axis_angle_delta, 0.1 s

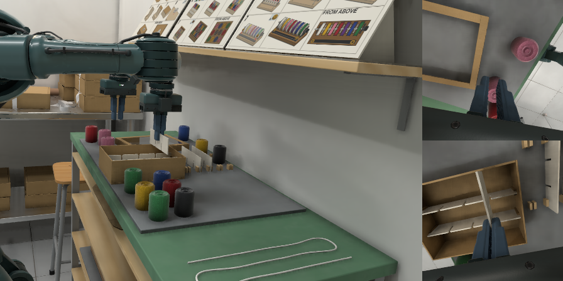R 490 -115 117, 0 -2 -100, 99 -17 0, 1. L 481 155 126, -1 0 -100, -100 0 1, 13. Base. Camera -69 -1077 369, 60 77 -22, 80 -60 9

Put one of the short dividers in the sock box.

right position: 0.1 -0.1 -0.2; rotation: -0.98 0.20 0.00 2.5; gripper: 0.0
left position: 0.0 0.0 0.0
